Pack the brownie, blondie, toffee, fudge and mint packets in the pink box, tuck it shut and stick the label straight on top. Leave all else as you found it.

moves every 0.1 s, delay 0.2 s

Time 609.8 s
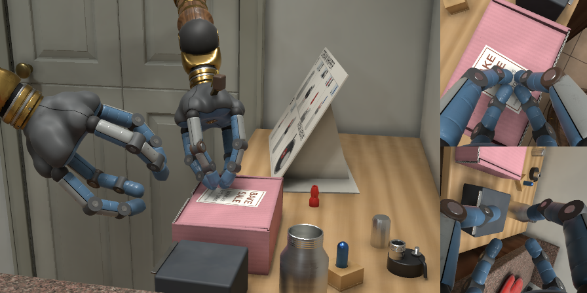C517 R472577451581558511550443435060t500460679i540500679m500540679r460500679e326519391 L499597505513582444445460427011t500515679i516500679m499484680r484499680e467502641

L499513501
hold
L499505501m498495502r497497502
Lm497493503r496496503
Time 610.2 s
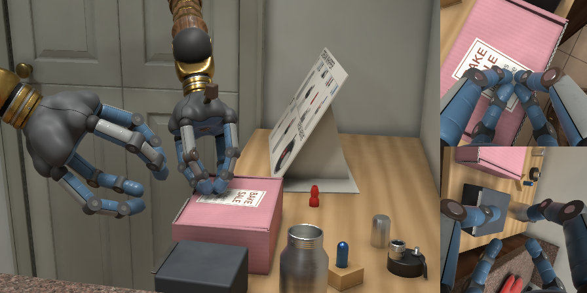C517 R471577451581558511550443435060t500460679i540500679m500540679r460500679e326519391 L495601507513582444444460427006t500515679i516500679m502490677r488502677e466506641

Lr495496504
Lm496492504r494495504
Lm496491504r493495504
Lm495491505r492495504
Lm495490505r491494505
R500499502 Lm494489505r490494505
Lm494489506
Lm494488506r489494505
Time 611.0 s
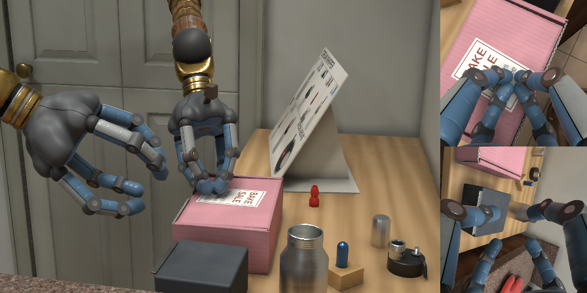C517 R471577451581558511550443435060t500460679i540500679m500540679r460500679e326519391 L495601506513582444444459427007t500515679i516500679m502489677r489502677e466506641

R500499501 Lm494488506r489494506
Lm494487506r488493506
L499503502m494486506
L499496503m493486506r487493506
L500488505t500504500i503500499m494482506r483494505e503489502
L501479510t500509500i509500499m496478504r478496503e504481507
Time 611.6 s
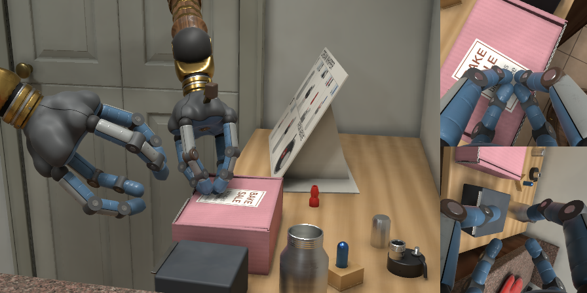C517 R472577451581558511550443435060t500460679i540500679m500540679r460500679e327519391 L495601506513582444444459428007t500515679i516500679m501488677r488501678e466506641

L502472516500501500500t500514500i514500500m499476501r480500500
L505472526t500517500i518500501m504488497r489504497
L507474535t500517500i518500501m505494496r492505497e495476528
L509476540r497504498e493473531
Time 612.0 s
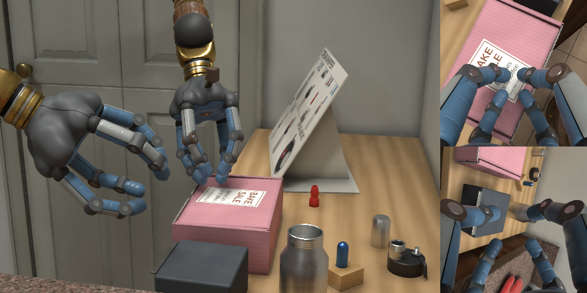C517 R472577451581558511550443435060t500460679i540500679m500540679r460500679e326519391 L496593510513582444444460427038t500523679i522500678m495466683r467495682e466499646

L509479541m502500499r498502499e491474530
L509481539e490478527
L507483534e490482523
L505488525e493487515
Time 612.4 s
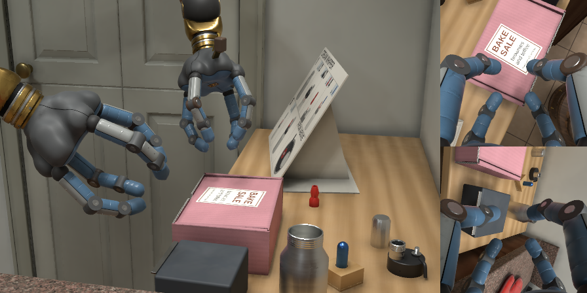C517 R472577451581558511550443435060t500460679i540500679m500540679r460500679e326519391 L500582527513582444444460428060t500540679i539500679m500460679r460500679e463489660

L503492515
L501496507
hold
hold
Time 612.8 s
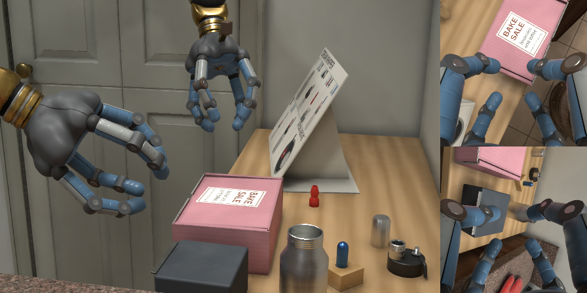C517 R472577451581558511550443435060t500460679i540500679m500540679r460500679e326519391 L503577538513582444444460428060t500540679i540500679m500460679r460500679e459482669

hold
hold
hold
hold
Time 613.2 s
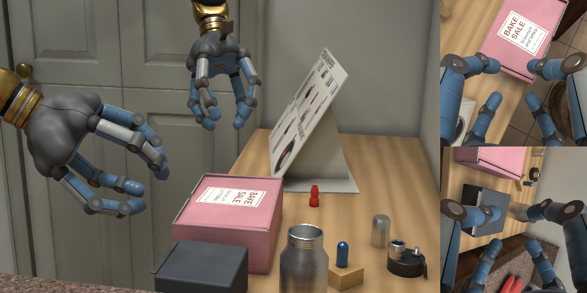C517 R472577451581558511550443435060t500460679i540500679m500540679r460500679e326519391 L503577538513582444444460428060t500540679i540500679m500460679r460500679e458482669

hold
hold
hold
hold
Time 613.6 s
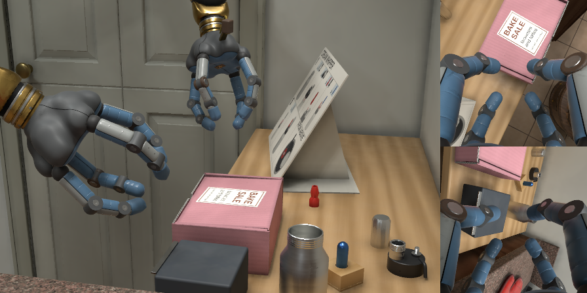C517 R472577451581558511550443435060t500460679i540500679m500540679r460500679e326519391 L503577538513582444444460428060t500540679i540500679m500460679r460500679e458482669

done
